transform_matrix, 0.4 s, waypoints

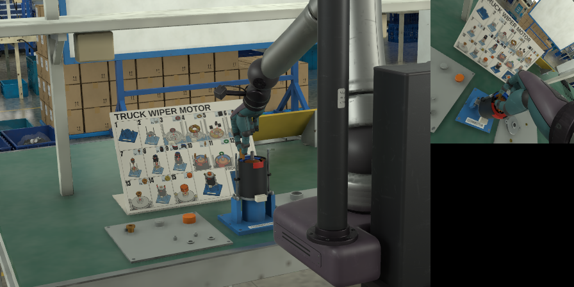R 563 45 203, 1 -1 -100, 100 -4 1, 6, tips 15 32 124, 16 60 125, 7 45 63, -10 43 56, -22 42 51. Base. Camera -1074 771 662, 90 -36 -24, -38 -93 -3
matrix: 0.038 0.999 0.009 0.563 0.999 -0.038 -0.011 0.045 -0.011 0.009 -1.000 0.203; gripper: 0.006; thumb: 0.015 0.032 0.124; index: 0.016 0.060 0.125; middle: 0.007 0.045 0.063; ring: -0.010 0.043 0.056; little: -0.022 0.042 0.051
base: 0.000 0.000 0.000

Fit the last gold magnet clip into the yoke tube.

matrix: 0.006 1.000 0.023 0.562 1.000 -0.005 -0.012 0.045 -0.011 0.023 -1.000 0.196; gripper: 0.000; thumb: 0.017 0.044 0.121; index: 0.017 0.049 0.121; ring: -0.011 0.043 0.056; little: -0.022 0.042 0.050
